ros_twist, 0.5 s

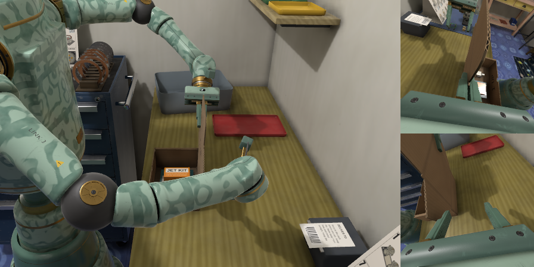R 546 -154 962, 3 76 -65, 100 -6 -3, 76. L 498 89 996, -8 -79 -61, -100 7 4, 2. Base. Camera 391 -804 1507, 10 85 -52, 99 -10 3

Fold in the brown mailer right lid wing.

right_twist: {linear: {x: -0.103, y: 0.090, z: 0.004}, angular: {x: 0.01, y: 0.00, z: -0.01}}
right_gripper: {position: 0.076}
left_twist: {linear: {x: 0.000, y: 0.000, z: 0.000}, angular: {x: 0.00, y: 0.00, z: 0.00}}
left_gripper: {position: 0.000}
cmd_vel: {linear: {x: 0.000, y: 0.000}, angular: {z: 0.000}}
